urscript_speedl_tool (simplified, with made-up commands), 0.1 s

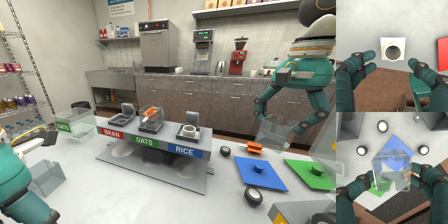R 281 140 267, 1 100 0, -49 0 87, 53, tips 0 -35 145, 12 35 147, -12 35 146. L -211 233 99, 0 100 0, 98 0 -21, 54, tips 0 36 146, 12 -35 147, -12 -35 146. Base. Head 0 23. Camera 341, 0 39 92, 100 0 0

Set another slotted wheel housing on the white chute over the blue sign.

right: speedl(in_tool([0.205, 0.156, -0.065, -0.01, 0.03, -0.77]), a=5)
right: rq_move(178)
right: set_thumb([0.000, 0.000, 0.000])
right: set_index([0.000, 0.000, 0.000])
right: set_middle([0.000, 0.000, 0.000])
left: speedl(in_tool([0.000, 0.000, 0.000, 0.00, 0.00, 0.00]), a=5)
left: rq_move(145)
left: set_thumb([0.000, 0.000, 0.000])
left: set_index([0.000, 0.000, 0.000])
left: set_middle([0.000, 0.000, 0.000])
set_base([0.000, 0.000, 0.00])
set_head([0.00, 0.00])
